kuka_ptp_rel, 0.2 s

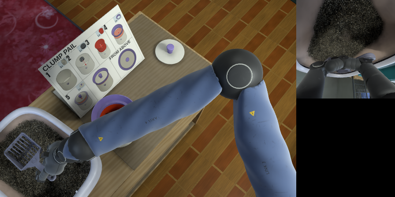R joints 122 19 -120 106 -36 2 44, 826 138 152, 36 44 -82, -73 68 4, 0, tips 0 -2 164, 15 -26 118, -15 32 178. Torso joints 531. Base. Camera 444 -28 1173, 30 -26 -92, -65 -76 0

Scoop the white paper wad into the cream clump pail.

; hold
